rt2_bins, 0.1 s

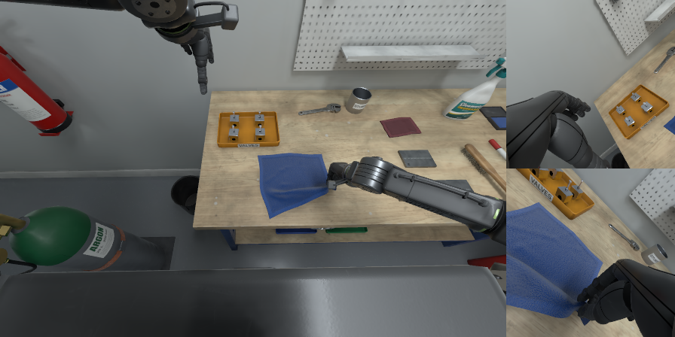R 411 -263 88, -13 0 -99, 99 1 -13, 1, tips 11 29 106, 21 42 105, 5 44 106, -8 36 47, -18 35 43. L 492 86 432, 0 0 -100, -100 0 0, 81, tips 13 10 103, 18 -89 104, 3 -90 105, -11 -90 102, -24 -88 86. Camera 121 -2 674, 51 -1 -86, -2 -100 0

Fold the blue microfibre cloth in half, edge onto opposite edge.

0 139 126 132 126 135 128 255 128 128 128 128 128 128 128 128 128 128 128 128 128 128 128 128 128 128 128 128 128 0 128 128 128 128 128 128 128 128 128 128 128 128 128 128 128
